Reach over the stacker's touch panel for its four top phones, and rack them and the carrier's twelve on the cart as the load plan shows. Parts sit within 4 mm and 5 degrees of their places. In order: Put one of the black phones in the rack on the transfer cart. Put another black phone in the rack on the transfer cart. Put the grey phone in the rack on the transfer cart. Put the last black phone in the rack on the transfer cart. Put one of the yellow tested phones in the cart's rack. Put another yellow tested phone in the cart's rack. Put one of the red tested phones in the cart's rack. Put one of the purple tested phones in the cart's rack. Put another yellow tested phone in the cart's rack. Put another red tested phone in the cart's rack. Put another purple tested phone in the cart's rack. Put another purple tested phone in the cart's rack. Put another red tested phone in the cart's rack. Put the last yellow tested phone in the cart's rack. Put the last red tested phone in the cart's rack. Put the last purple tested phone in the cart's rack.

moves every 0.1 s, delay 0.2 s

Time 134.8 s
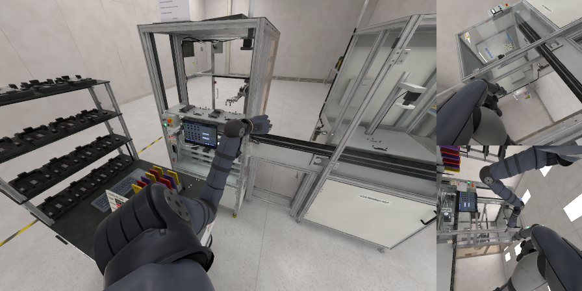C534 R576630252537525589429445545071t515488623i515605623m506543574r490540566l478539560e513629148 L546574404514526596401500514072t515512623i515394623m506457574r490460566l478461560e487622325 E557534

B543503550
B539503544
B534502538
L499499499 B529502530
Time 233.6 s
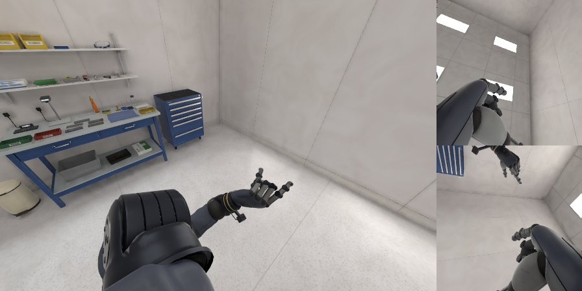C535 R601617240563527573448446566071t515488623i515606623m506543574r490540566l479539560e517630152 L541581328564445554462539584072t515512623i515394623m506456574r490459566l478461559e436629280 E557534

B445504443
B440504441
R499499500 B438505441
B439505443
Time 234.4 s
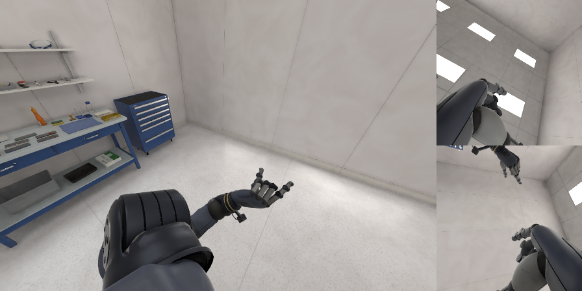C534 R601617240564526573447446565071t515488623i515606623m506543574r490540566l479539560e522630155 L542581329564445554462539584072t515512623i515394623m506456574r490459566l478461559e438630281 E557534

R504502505
L504502505
hold
hold
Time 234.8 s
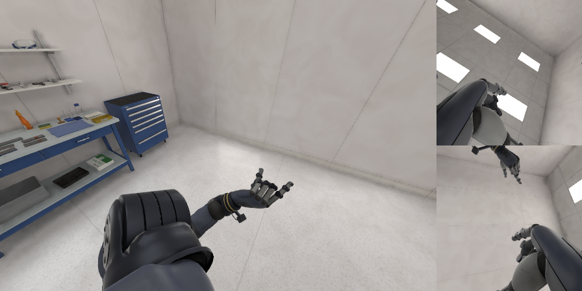C534 R601617240564526573447446565071t515488623i515606623m506543574r490540566l479539560e518630153 L542581329564445554462539584072t515512623i515394623m506456574r490459566l478461559e437630281 E557534

hold
hold
hold
hold
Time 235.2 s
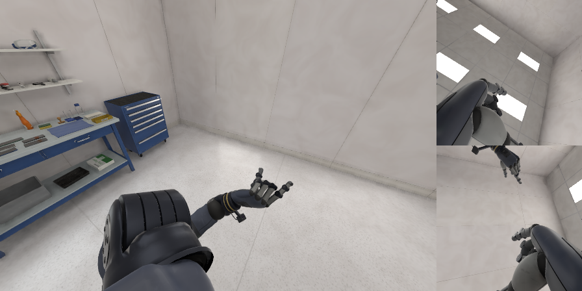C534 R601617240563526573448446566071t515488623i515606623m506543574r490540566l479539560e518630153 L541581329564445554462539584072t515512623i515394623m506456574r490459566l478461559e436629280 E557534

hold
hold
B500500500
E488500
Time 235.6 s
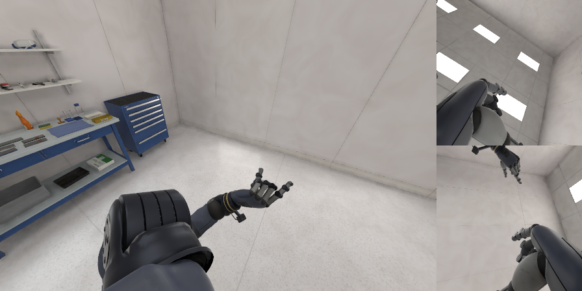C534 R601617240563527573448446566071t515488623i515606623m506543574r490540566l479539560e517630152 L541581328564445554462539584072t515512623i515394623m506456574r490459566l478461559e436629280 E557534

E464500
E431500
E399500
E372500
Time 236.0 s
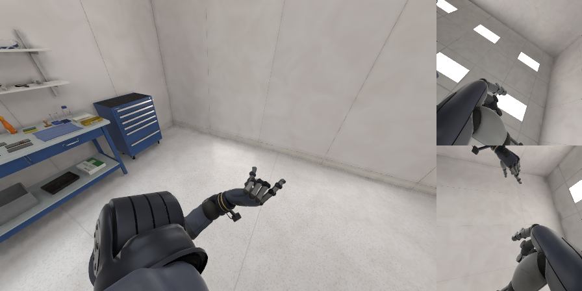C534 R600617248558526577443446561071t515488623i515606623m506543574r490540566l479539560e524630154 L533581332559445559456539581072t515512623i515394623m506456574r490459566l478461559e432629275 E553534

E354500
E345500
E347500
E359500
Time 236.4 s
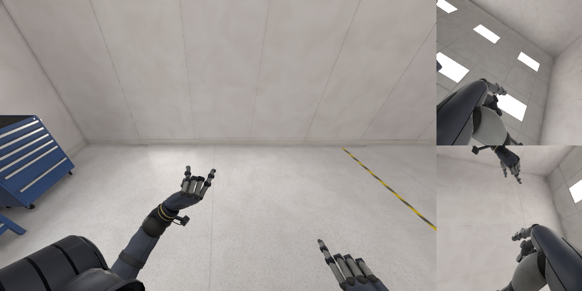C534 R576617297509526596419446523071t515488623i515606623m506543574r490540566l479539560e559630178 L476581334521445581420539547072t515512623i515394623m506456574r490459566l478461559e418629234 E522534

E380500
E410500
E445500
hold
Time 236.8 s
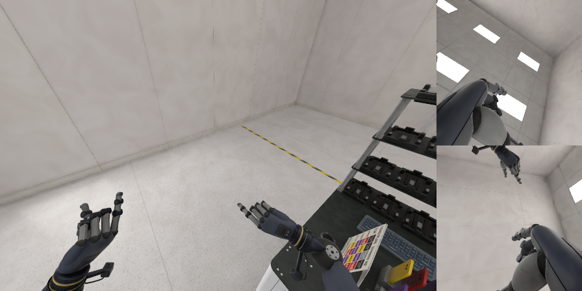C534 R525617328454526585420446474071t515488623i515606623m506543574r490540566l479539560e577630219 L421581303472445579408539494072t515512623i515394623m506456574r490459566l478461559e429629188 E488534

hold
hold
hold
hold
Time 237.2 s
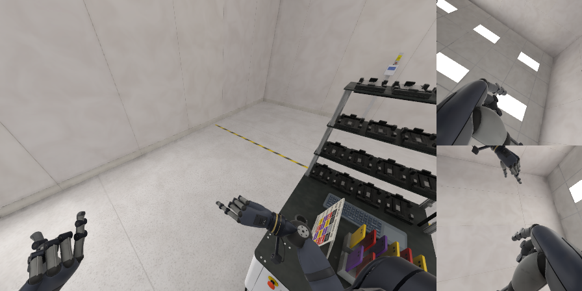C534 R511617331443526578424446463071t515488623i515606623m506543574r490540566l479539560e578630230 L412581292462445574410539482072t515512623i515394623m506456574r490459566l478461559e436629178 E480534

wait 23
R498499500500499500500
R496498501499498501500
R493498501498497501500
R490497502497495501500
R487496502496493501500
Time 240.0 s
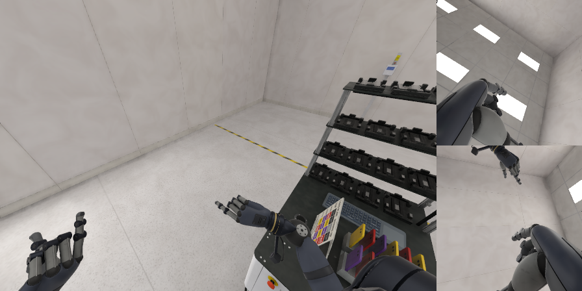C534 R510617331442526577425445462071t515488623i515606623m506543574r490540566l479539560e578631231 L412581292462445574410539482072t515512623i515394623m506456574r490459566l478461559e436629178 E480534

R484495502496492501500
R482494502495491501500
R481493502494490501500
R480493502493489499500
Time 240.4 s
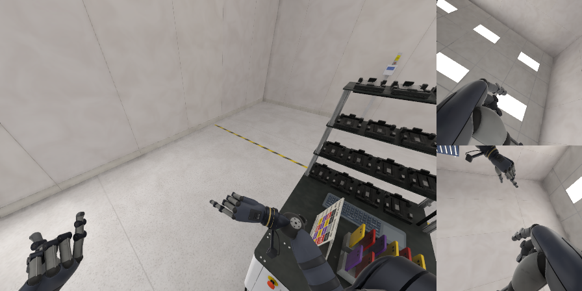C534 R505615331435529570430442459071t515488623i515606623m506543574r490540566l479539560e579632239 L412581292462445574410539482072t515512623i515394623m506456574r490459566l478461559e436629178 E480534

R479493501492488498500
R480493501491488497500
R481494502491488495500
R482494503490488493500
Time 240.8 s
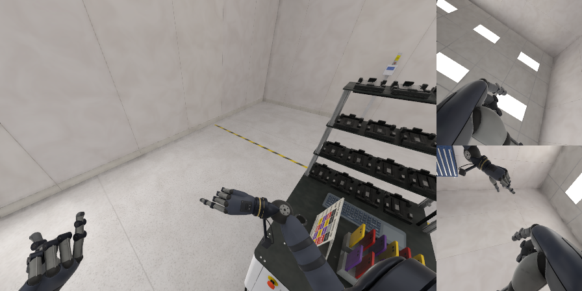C534 R495612331425536555436438454071t515488623i515606623m506543574r490540566l479539560e581633252 L412581292462445574410539482072t515512623i515394623m506456574r490459566l478461559e436629178 E480534

R484495504489488491500
R487496504489489488500e507485548
R491497506488492486500e509480548
R495497510488495484500e509476547
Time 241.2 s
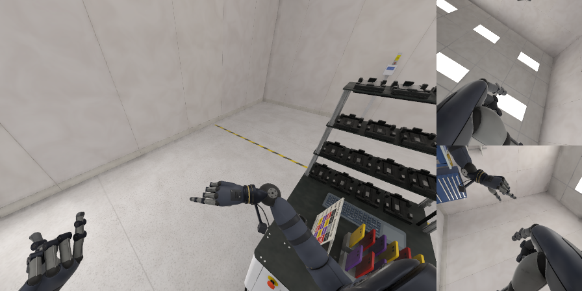C534 R488611332421551535439437452071t515488623i515606623m506543574r490540566l479539560e582630271 L412581292461445574410539482072t515512623i515394623m506456574r490459566l478461559e436629178 E480534

R500497513488497482500e508472546
R505497517487500480500e509468544
R510496520487504479500e510464541
R516494524488508479500e512460537
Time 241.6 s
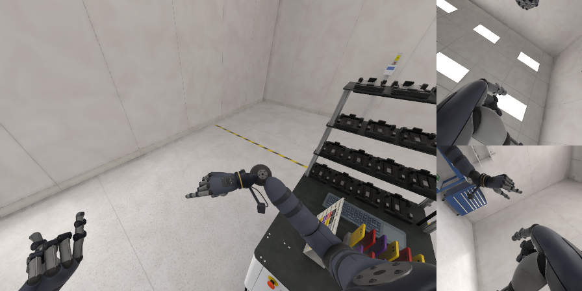C534 R485610335433573517429445457071t515488623i515606623m506543574r490540566l479539560e586620291 L412581292461445574410539482072t515512623i515394623m506456574r490459566l478461559e436629178 E480534

R522492528488512478500e513457532
R528489532488516478500e514455528
R533485534488520479500e516453523
R538482535489524481500e517453517
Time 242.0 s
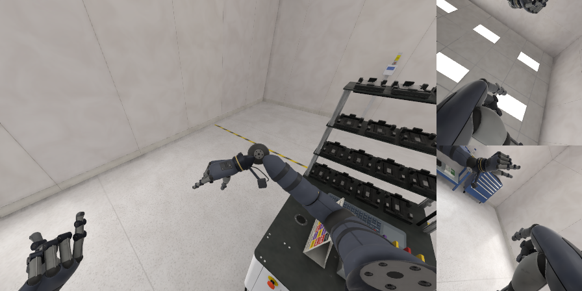C534 R493609345461592507410464475071t515488623i515606623m506543574r490540566l479539560e591603307 L412581292461445574410539482072t515512623i515394623m506456574r490459566l478461559e436629178 E480534

R543477536490528483500e518453511
R548473536491532485500e520453505
R553470534492535487500e520455500
R557467531492537490500e520458495
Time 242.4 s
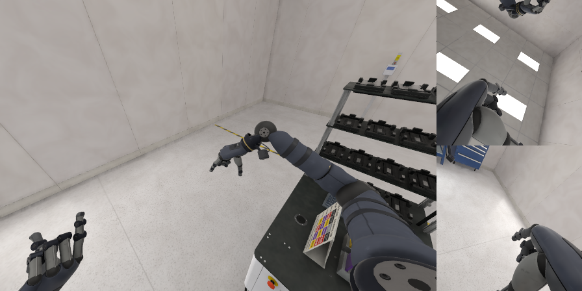C534 R510602359490599498401490512071t515488623i515606623m506543574r490540566l479539560e598583315 L412581292461445574410539482072t515512623i515394623m506456574r490459566l478461559e436629178 E480534

R559465528493538493500e520463490
R562464524494540496500e520465487
R563465520494540498500e521469483
R565466515495540501500e520476481
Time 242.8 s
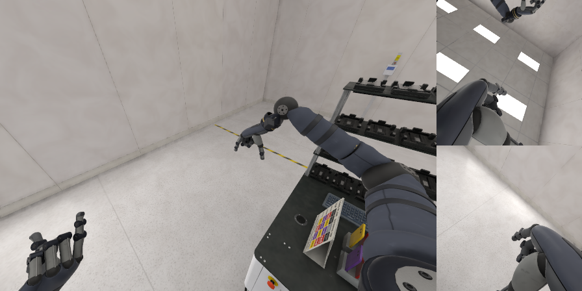C534 R535588373501599488422509562071t515488623i515606623m506543574r490540566l479539560e607566313 L412581292462445574410539482072t515512623i515394623m506456574r490459566l478461559e436629178 E480534

R565467510496540504500e519480477 Le501499500
R564471505496540506500e518484476
R563474501496539507500e516488476
R561478497497537509500e516493475
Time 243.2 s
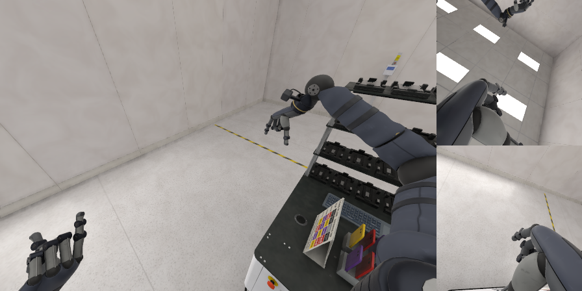C534 R562574379490598482470514594071t515488623i515606623m506543574r490540566l479539560e615554304 L412581292462445574410539482072t515512623i515394623m506456574r490459566l478461559e436629178 E480534

R558482494497535510500e514498476
R554487492497533511500e512501478
R550491491497531511500e510503479
R547495490497528511500
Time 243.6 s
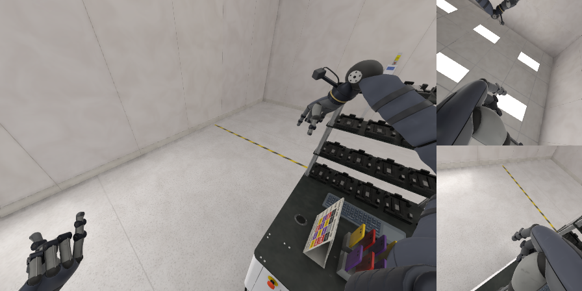C534 R588564379468594488522519596071t515488623i515606623m506543574r490540566l479539560e622551294 L412581292462445574410539482072t515512623i515394623m506456574r490459566l478461559e436630178 E480534

R542498489497526512500
R537500489497524511500
R533503489497522510500e506507486
R529504490498519510500e504510489 Le499501500
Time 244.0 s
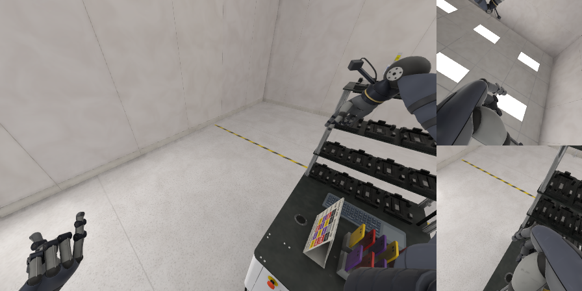C534 R607561375449586503556530577071t515488623i515606623m506543574r490540566l479539560e627553285 L412581292462445574410539482072t515512623i515394623m506456574r490459566l478461559e436630178 E480534

R524504491498516509500
R521505492498514508500
R517507493498512507500
R512504495498509505500
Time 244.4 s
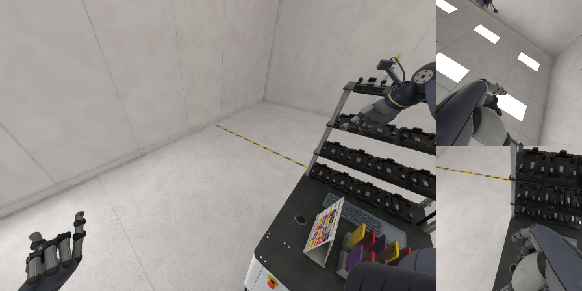C534 R619561371440578516570542558071t515488623i515606623m506543574r490540566l479539560e629556280 L412580292462445574410539482072t515512623i515394623m506456574r490459566l478461559e436629178 E480534

R508503496499506503500
R505502498499504502500
R502501499
R500500500500500500500
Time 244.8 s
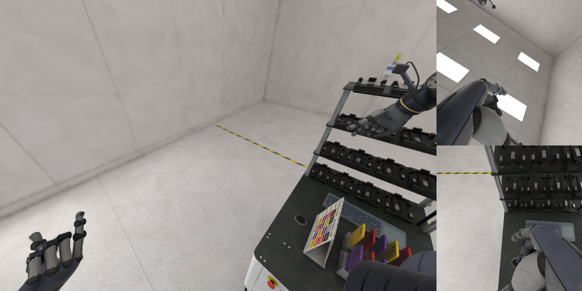C534 R625564369436574523574549546071t515488623i515606623m506543574r490540566l479539560e629558277 L412580292462445574410539482072t515512623i515394623m506456574r490459566l478461559e435629178 E480534

hold
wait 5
R511504489501499499500
R523508476503498498500
R532512466504497498500
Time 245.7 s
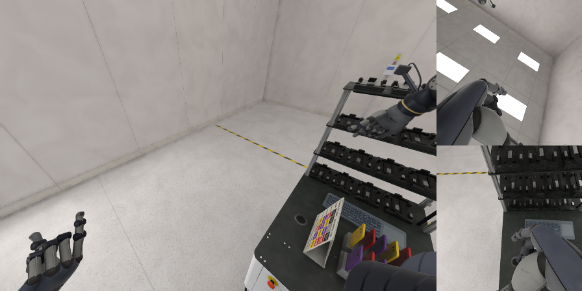C534 R626564369436573523574550545071t515488623i515606623m506543574r490540566l479539560e630558277 L412581292462445574410539482072t515512623i515394623m506456574r490459566l478461559e436629178 E480534

R537513461504497497500
R538514460504497497500e502522469
R537514461504497497500e500521472
R536514462504496496500e499518473
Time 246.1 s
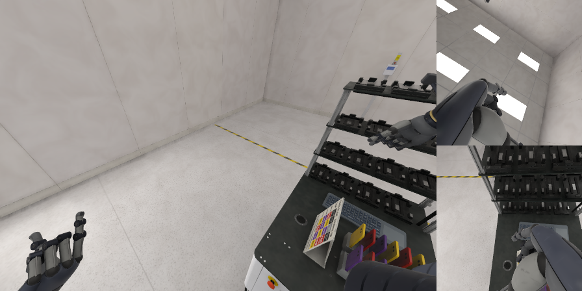C534 R638569356438574525574545550071t515488623i515606623m506543574r490540566l479539560e632565265 L412580292462445574410539482072t515512623i515394623m506456574r490459566l478461559e435629178 E480534

R536514462504496496500e498515474
R537514461504497497500e497514477
R538514460504497497500e497512481
R538514460504497496500
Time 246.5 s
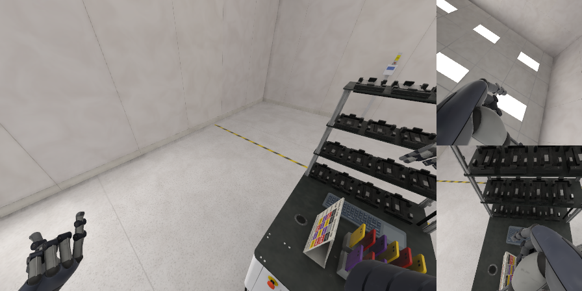C534 R654575339440576526573538557071t515488623i515606623m506543574r490540566l479539560e632573253 L412581292462445574410539482072t515512623i515394623m506456574r490459566l478461559e436629178 E480534

R537514461504497496500
R536514462504497496500
R536514461504496497500
R537514461504496497500
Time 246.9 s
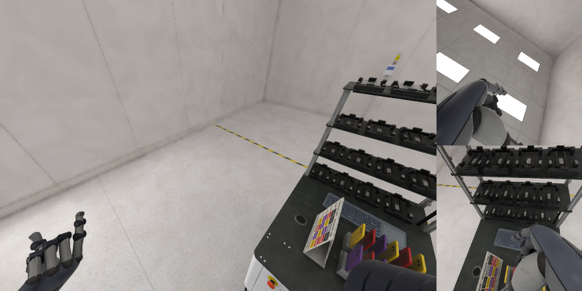C534 R670581323443577529572530562071t515488623i515606623m506543574r490540566l479539560e630577246 L412580292462445574410539482072t515512623i515394623m506456574r490459566l478461559e435629178 E480534

R537515461504497496500
R537514461504497496500
R536513463504497496500
R527510472503498497500
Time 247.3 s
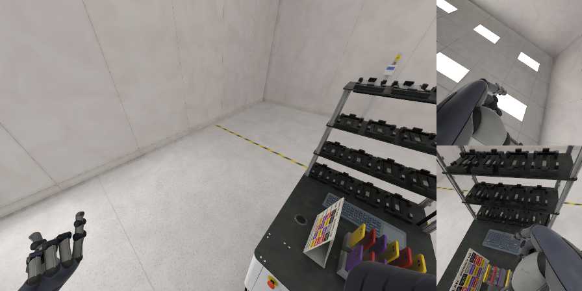C534 R686587306445578531570523568071t515488623i515606623m506543574r490540566l479539560e630575243 L412580292462445574410539482072t515512623i515394623m506456574r490459566l478461559e436629178 E480534

R518507482501499498500
R514504486501499498500
R510503490501499498500
hold
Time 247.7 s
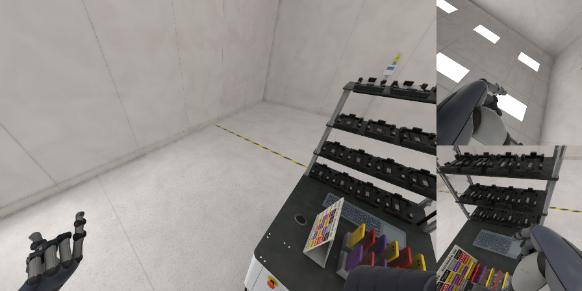C534 R698592293447578533568517571071t515488623i515606623m506543574r490540566l479539560e632565246 L412580292462445574410539482072t515512623i515394623m506456574r490459566l478461559e435629179 E480534

R501501499
hold
hold
hold
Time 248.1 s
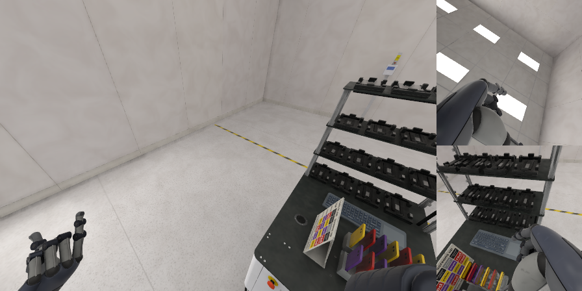C534 R701593290448579533568515572071t515488623i515606623m506543574r490540566l479539560e633558250 L412581292462445574410539482072t515512623i515394623m506456574r490459566l478461559e436629178 E480534

hold
R500501501 L500501500
R500504500e500499504 L500504500e500504500
R500509500e500505503 L500510500e500510500
R500514500e500514501 L500515500e499516500
